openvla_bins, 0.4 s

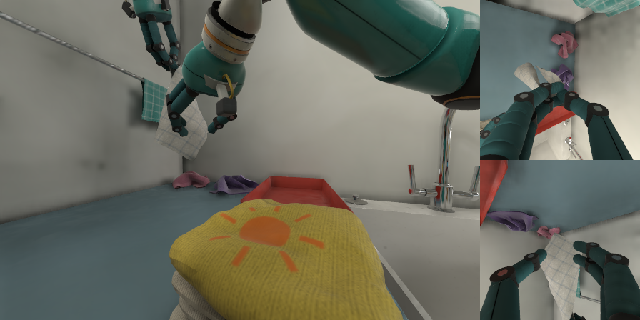R -81 -67 314, -42 50 76, -87 3 -50, 40, tips 0 -29 146, 12 28 147, -12 28 147. L -184 -254 424, 10 81 58, 37 -57 74, 0, tips 0 4 145, 12 -2 146, -12 0 146. Base. Head -3 3. Camera 157, 0 -100 -5

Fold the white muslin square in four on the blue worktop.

128 128 128 128 128 128 82 128 128 128 128 128 128 128 128 128 126 127 128 130 131 137 0 128 128 128 128 128 128 128 128 128 128 128 128 128 128
